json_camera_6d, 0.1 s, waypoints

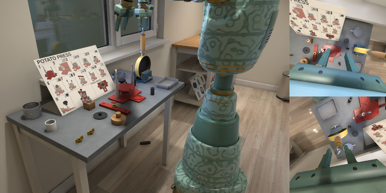R -10 -435 1400, -1 91 42, -67 30 -68, 40. L -132 -372 1185, -28 77 57, 57 -34 74, 46. Base. Camera 1312, 1 -91 -42
{"right": {"position": [-0.010, -0.435, 1.400], "rotation": [0.741, 0.285, -0.608, -0.672, 0.303, -0.676], "gripper": 0.040}, "left": {"position": [-0.132, -0.372, 1.185], "rotation": [-0.769, -0.538, 0.345, 0.574, -0.344, 0.743], "gripper": 0.046}, "base": [0.000, 0.000, 0.000]}

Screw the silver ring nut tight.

{"right": {"position": [-0.010, -0.435, 1.400], "rotation": [0.991, 0.068, -0.116, -0.133, 0.416, -0.900], "gripper": 0.040}, "left": {"position": [-0.133, -0.371, 1.185], "rotation": [-0.768, -0.538, 0.348, 0.576, -0.342, 0.743], "gripper": 0.045}, "base": [0.000, 0.000, 0.000]}
